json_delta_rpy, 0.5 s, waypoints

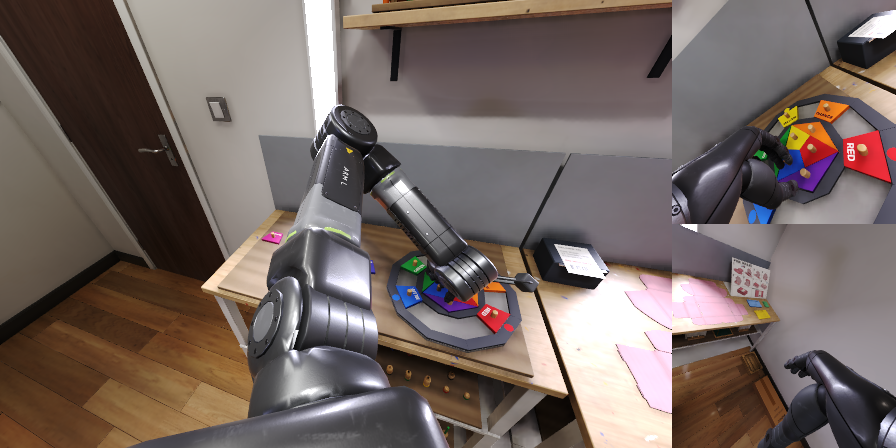R 313 -387 552, 0 0 -100, 100 0 0, 96, tips 15 -12 123, 21 106 124, 4 106 125, -13 107 122, -28 104 102. L 348 429 78, 5 6 -100, -43 -90 -8, 23, tips 16 -28 125, 24 -65 125, 6 -66 126, -10 -41 64, -21 -40 57. Base. Head 79 36. Camera 34 86 582, 12 80 -59, 98 -19 -5

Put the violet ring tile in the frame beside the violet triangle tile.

{"right": {"position": {"x": -0.7, "y": 0.7, "z": 0.2}, "rotation": {"roll": -0.1, "pitch": 0.0, "yaw": 0.0}}, "left": {"position": {"x": -76.9, "y": 46.9, "z": 2.8}, "rotation": {"roll": -0.9, "pitch": 0.7, "yaw": 2.8}, "grip": 0.28, "thumb": {"thumb_x": -1.0, "thumb_y": 2.3, "thumb_z": -0.7}, "index": {"index_x": 0.0, "index_y": -3.0, "index_z": 0.0}, "middle": {"middle_x": 0.0, "middle_y": -1.2, "middle_z": -0.7}, "ring": {"ring_x": 0.0, "ring_y": 0.0, "ring_z": 2.3}, "little": {"little_x": 0.9, "little_y": 0.7, "little_z": 1.9}}, "base": {"forward": 0.0, "left": -0.1, "turn_left": 0.0}}
